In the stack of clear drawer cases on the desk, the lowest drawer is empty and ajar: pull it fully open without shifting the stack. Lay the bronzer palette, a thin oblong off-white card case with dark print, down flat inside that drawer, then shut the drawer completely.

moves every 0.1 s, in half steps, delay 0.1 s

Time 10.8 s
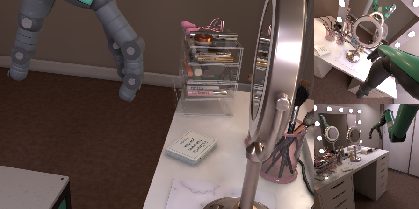C527 R475543364500600500598500481119t521486652i530630654m506630655

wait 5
Ri498500500m500485500
Ri495500500m500452488
Ri493500499m502432459
Ri494500499m503446442
Rm503475455
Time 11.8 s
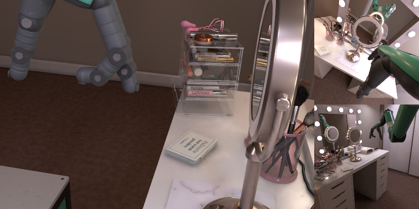C527 R475543364500600500598500481091t521486652i524629653m507567627

hold
Rm500499494
hold
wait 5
R501502507
R502506517
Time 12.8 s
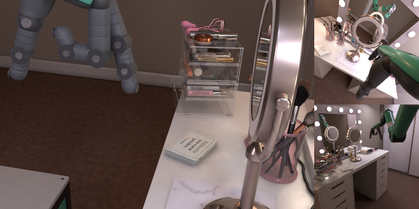C527 R475543364500600500598500481085t521486652i522629653m508554593

R503514531500498500500
R504520546500496500500
R507524561500496500500
R507530573500496500500
R509536583500496500500
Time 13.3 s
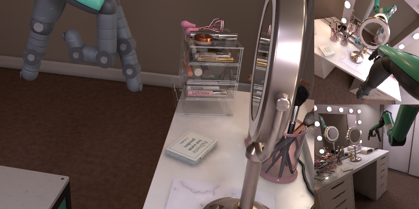C527 R477548376500600500599500484085t521486652i522629653m508554593

R509538590502496501500
R509538594502494501500
R511538595502494501500
R512540594502494501500
R510540593501494498500
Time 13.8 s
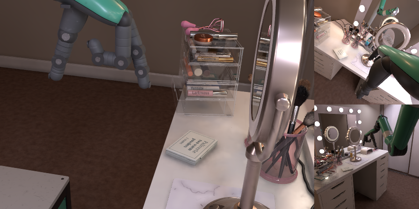C527 R479559402500600499599500488085t521486652i522629653m508554593

R510538593501494498500
R510538593502494501500
R509538590502496501500
R508538589501496498500
R509536587501494498500
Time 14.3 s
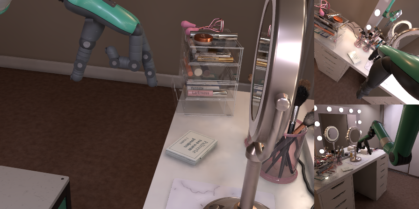C527 R482570428500600499600500493085t521486652i522629653m508554593

R509536587502494501500
R509536587502494501500
R509536587501496498500
R510536585501496498500
R510536585501494498500
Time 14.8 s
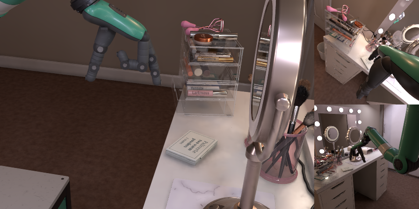C527 R485580452500600500600500498085t521486652i522629653m508554593

R510534585501494498500
R508534585501494498500
R506532579
R507528570503496499500
R506524558
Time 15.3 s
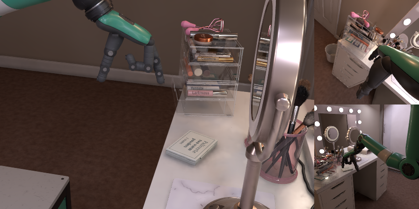C527 R487589476500600499600500502085t521486652i522629653m508554593

R505520544500498500500
R503512531501498498500
R503506520
R502502508
R501502503500498500500
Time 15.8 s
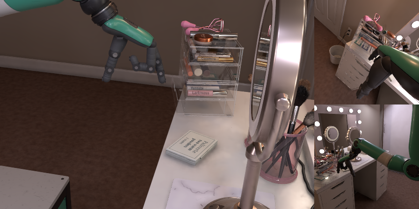C527 R489593485500600500600500504085t521486652i522629653m508554593

hold
hold
hold
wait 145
R510504508500496500500
R521510516500490500500
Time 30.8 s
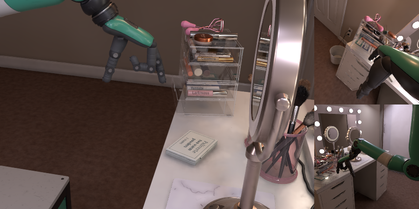C527 R489594486500600500600500506085t521486652i522629653m508554593

R533516527500484500500
R539518533500480500500
R535522527500484500500
R526524515501490498500
R515522506
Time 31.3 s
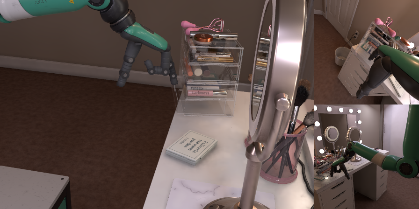C527 R498600493500600500598500520085t521486652i522629653m508554593

R508520502
R502518501500500500500
R496514500
R488512498
R480512498
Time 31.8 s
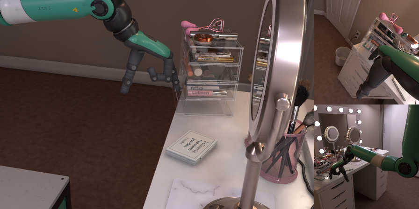C527 R498604493500600500598500521086t521486652i521631652m508554593

R473510499
R464508498
R457504499i500498501
R453502499i500497501
R453500499
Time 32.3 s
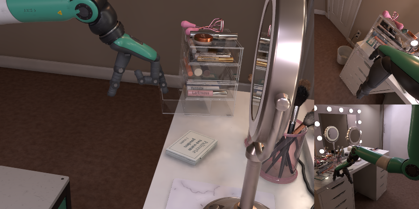C527 R488606493501600500598500521086t521486652i521630652m508554593

R457500499
R469500499
R480500498
R493498501i501498500
R502492501i501496501
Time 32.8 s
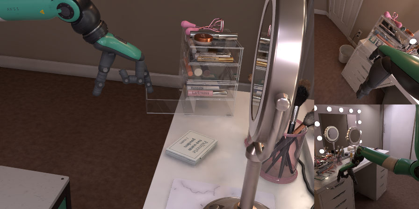C527 R481605492500600500598500521085t521486652i521630652m508554593

R504472500i501494502
R504454500i501493502
R504456500i500498501
R504466500i499504499
R503480499i499506499
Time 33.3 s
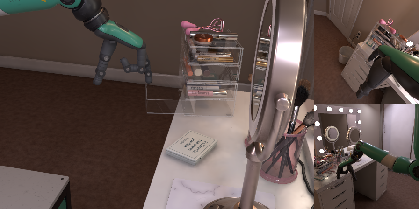C527 R482596492500600500598500521083t521486652i522625654m508554593

R500492500
hold
hold
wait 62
R503498490500496500500
R507498479498492499500
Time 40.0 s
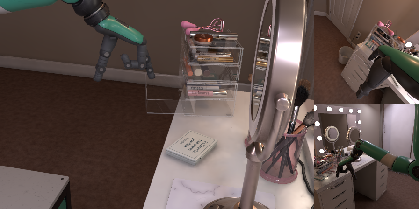C527 R482595492500600500598500521085t521486652i522629653m508554593

R514496462495486497500
R523494446493480496500
R529492431491474495500
R532494422491468495500
R534494418492468493500
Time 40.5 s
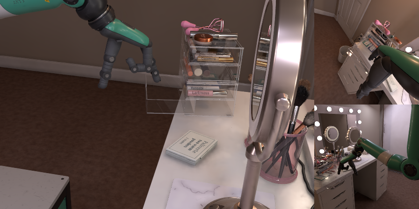C527 R488594478504600494592498540085t521486652i522629653m508554593

R539494418490470494500
R545496424490472494500
R552498431491472495500
R559500435491474495500
R565502438491476495500
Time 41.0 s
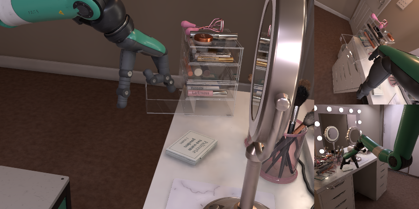C527 R501593456513599489576497565085t521486652i522629653m508554593

R567504441493478496500
R566504443493478496500
R558502450493480496500
R547502457493484496500
R533502470495490497500
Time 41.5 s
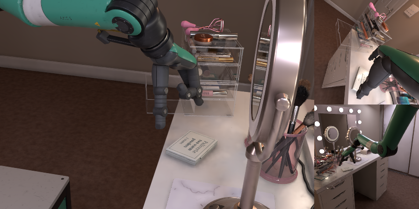C527 R518594440519597486561499579085t521486652i522629653m508554593

R519500483497494496500
R509498491
R504500497
hold
hold
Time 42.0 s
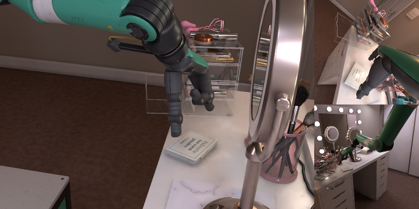C527 R522594437521597485557500582085t521486652i522629653m508554593

hold
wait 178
R501510498500498500500
R501522498
R501536498500498500500
R501544498
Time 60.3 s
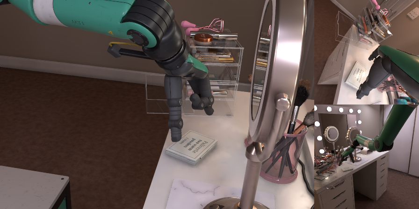C527 R523599436522597486556500583085t521486652i522629653m508554593

R501544498500498500500
R500540500
R500532500
R500524500
R500514500
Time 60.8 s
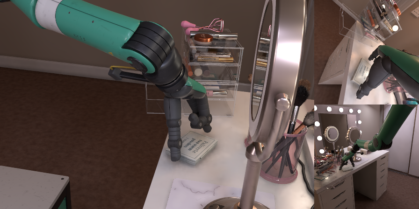C527 R523609436521597486556500583085t521486652i522629653m508554593

R500508500
hold
hold
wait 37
Rt500504501i500490502
Rt500509502i500485502
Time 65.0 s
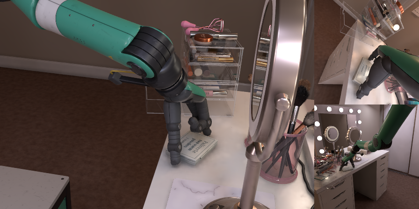C527 R523611436522597486556500583083t521487652i522626654m508554593

Rt500513501i500485501
Rt500513500i500501500
Rt499500500i500500501
Rt499501501i500492501m500500498
Rt500504502i501484502m500499496
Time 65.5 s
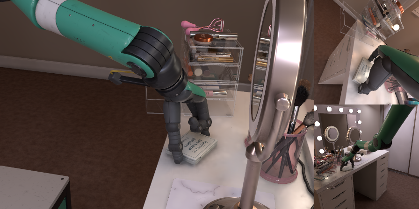C527 R523611436522597486556500583070t521495653i521617655m508554592

Rt501510502
Rt501513502m500500496
Rm500500496
R499500502t501512502m500500496
R499496502m500500496
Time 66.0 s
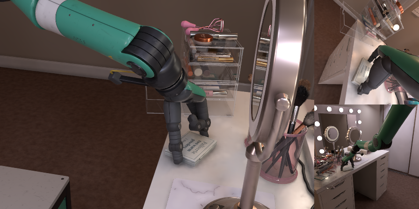C527 R523610436522597486556500583069t521495654i522615656m508554586

R500486500
R501470498m500500496
R500458500
R497448505500498500500m500501497
R491444511500496500500
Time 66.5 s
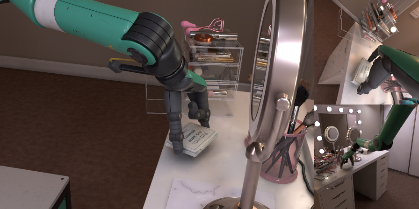C527 R522601437522597486555500583069t522495654i522615656m509554580

R480452523499492502500
R468464537499488502500m500501499
R455480553500484500500
R448490565502480501500
R445498570502478501500
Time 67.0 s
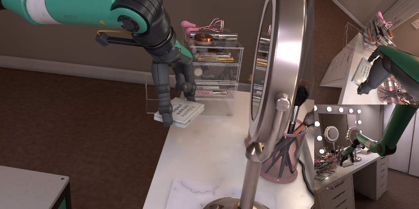C527 R513593449524596488544500590069t522495654i522615656m508556579

R448500572502476501500
R459500578502474501500
R474498584502474501500
R487498589502472501500
R496498589502472501500
